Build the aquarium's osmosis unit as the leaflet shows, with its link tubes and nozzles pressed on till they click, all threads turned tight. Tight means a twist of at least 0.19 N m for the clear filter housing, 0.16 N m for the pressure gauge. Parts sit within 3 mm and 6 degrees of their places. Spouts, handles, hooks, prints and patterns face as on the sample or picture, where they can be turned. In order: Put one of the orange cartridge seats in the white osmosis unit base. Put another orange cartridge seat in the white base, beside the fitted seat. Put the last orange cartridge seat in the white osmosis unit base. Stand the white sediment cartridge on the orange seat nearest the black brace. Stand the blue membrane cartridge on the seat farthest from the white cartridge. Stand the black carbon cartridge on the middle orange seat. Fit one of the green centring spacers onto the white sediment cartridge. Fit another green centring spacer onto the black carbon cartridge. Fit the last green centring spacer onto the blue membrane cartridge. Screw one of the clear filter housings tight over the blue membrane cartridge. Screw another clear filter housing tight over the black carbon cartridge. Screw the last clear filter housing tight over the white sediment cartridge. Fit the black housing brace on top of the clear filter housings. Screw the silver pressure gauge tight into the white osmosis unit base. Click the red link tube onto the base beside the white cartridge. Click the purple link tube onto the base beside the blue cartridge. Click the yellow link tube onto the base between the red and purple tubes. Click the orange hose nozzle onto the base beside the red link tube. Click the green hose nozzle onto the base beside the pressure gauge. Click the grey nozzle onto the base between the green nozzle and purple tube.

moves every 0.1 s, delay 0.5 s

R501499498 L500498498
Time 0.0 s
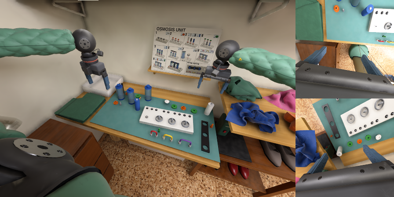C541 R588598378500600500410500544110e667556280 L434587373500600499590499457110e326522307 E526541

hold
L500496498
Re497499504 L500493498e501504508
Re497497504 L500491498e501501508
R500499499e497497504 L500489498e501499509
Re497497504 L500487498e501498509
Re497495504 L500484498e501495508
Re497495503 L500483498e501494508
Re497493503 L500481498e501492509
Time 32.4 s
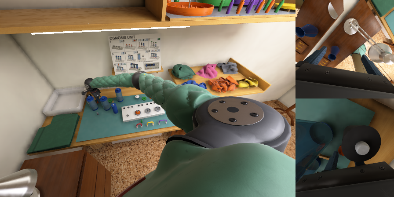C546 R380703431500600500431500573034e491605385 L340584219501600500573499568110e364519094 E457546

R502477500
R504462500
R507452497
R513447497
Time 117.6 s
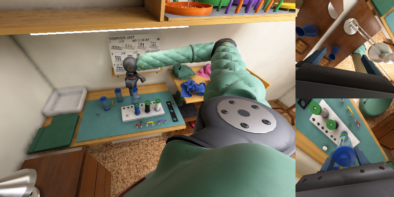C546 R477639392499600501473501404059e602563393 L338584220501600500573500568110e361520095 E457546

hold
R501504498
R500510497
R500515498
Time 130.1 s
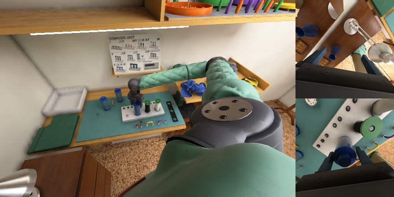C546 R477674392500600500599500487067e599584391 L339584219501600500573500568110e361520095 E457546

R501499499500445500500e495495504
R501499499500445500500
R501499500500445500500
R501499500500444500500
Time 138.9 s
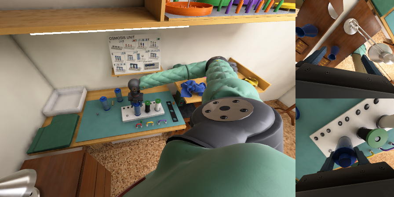C546 R477675392500600501598500480058e599585390 L339584219501600500573500568110e362520094 E457546

R501500499
hold
R501500499500503501500
R501500499500510501500
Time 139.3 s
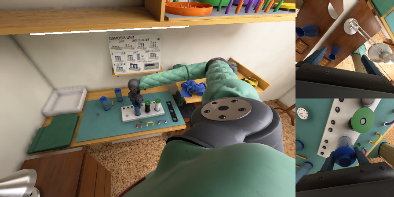C546 R477675392500600501574500433059e599587390 L339584219501600500573500568110e362520095 E457546

R501499499500517501500e497501501
R501500499500516501500
R501500499500511501500
hold
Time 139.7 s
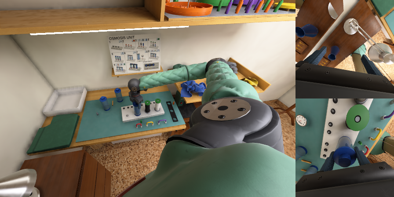C546 R477675392500600501571500430059e599587390 L339584219501600500573500568110e361520095 E457546

hold
hold
R501499499500501500510
hold
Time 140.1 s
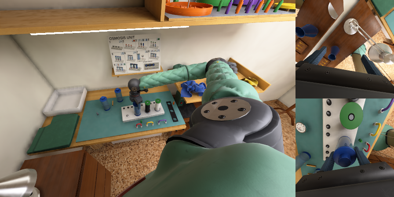C546 R477675392500600500557500418059e599587390 L339585219501600500573499568110e362520095 E457546

hold
hold
R501499500
hold
hold
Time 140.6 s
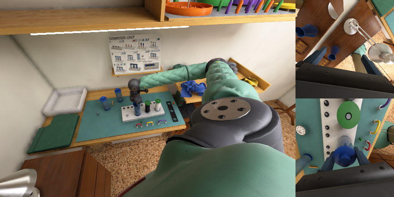C546 R477675392500600500555500416069e599587390 L339585219501600500573500568110e362520095 E457546

hold
hold
hold
R501500500
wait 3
R501489499
R500477499
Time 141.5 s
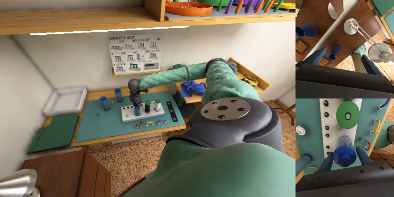C546 R477675392500600500554500416069e599587390 L339585219501600500573500568110e361520095 E457546

R495464501
R489457503500499500511
R479460506500490500500
R469471508500479500500e469500514
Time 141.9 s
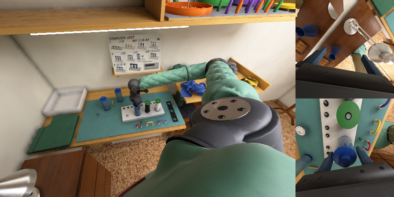C546 R477672392500600500554500416069e599587390 L339585219501600500573500568110e362520095 E457546

R460485511500465500500e458505516
R456493512500456500500e454509515
R458498511501451500500e454509513
R461499510501449500500e457504512
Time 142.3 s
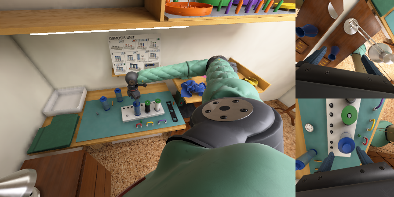C546 R472658393500600500559500419080e597584392 L339584219501600500573500568110e361520095 E457546

R465500509500450500500
R466499509500450501500
R466500509500449501500
R466500509500449500500
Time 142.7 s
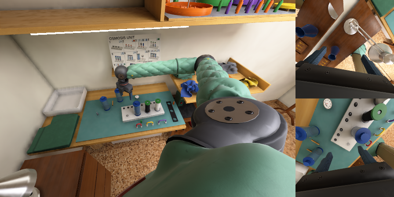C546 R454654398500600500595500468080e580586398 L339585219501600500573500568110e362520095 E457546

R465500510501449500500
R464501511501449501500e457497505
R462500511500451501500
R460499511500452501500
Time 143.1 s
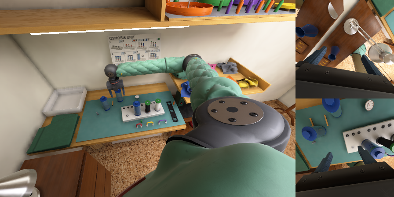C546 R438654402500600500591500541080e564587401 L339584219501600500573500568110e362519095 E457546

R462502510500459500500
R467505509500468500500
R475511507501480501500
R484517505501490501500
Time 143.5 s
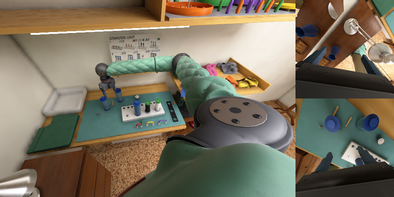C546 R422655407500600500538500592080e548585403 L339585219501600500573499568110e363519094 E457546

R493517502
R498511500
R502506500
R502503500
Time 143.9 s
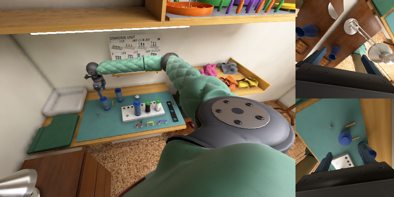C546 R407658410500600500491500600080e533586403 L340585219501600500573499568110e363519094 E457546

hold
hold
hold
hold
